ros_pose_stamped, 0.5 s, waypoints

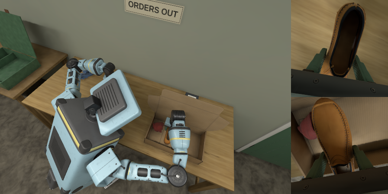R 520 -285 149, 0 0 -100, 49 -87 0, 59. L 403 297 155, 0 0 -100, 64 -77 0, 59. Base. Camera 76 -455 1071, 42 44 -79, 77 -63 6
right_pose: {position: {x: 0.5202, y: -0.2848, z: 0.1494}, orientation: {x: 0.967, y: 0.254, z: 0.000, w: 0.000}}
right_gripper: {position: 0.0591}
left_pose: {position: {x: 0.4031, y: 0.2971, z: 0.1550}, orientation: {x: -0.940, y: -0.341, z: 0.001, w: 0.001}}
left_gripper: {position: 0.0592}
base: {forward: 0.0000, left: 0.0000, turn_left: 0.000}

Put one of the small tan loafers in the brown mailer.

right_pose: {position: {x: 0.5282, y: -0.2751, z: 0.0820}, orientation: {x: 0.967, y: 0.254, z: 0.000, w: 0.000}}
right_gripper: {position: 0.0538}
left_pose: {position: {x: 0.4032, y: 0.2969, z: 0.1555}, orientation: {x: -0.940, y: -0.341, z: 0.001, w: 0.001}}
left_gripper: {position: 0.0536}
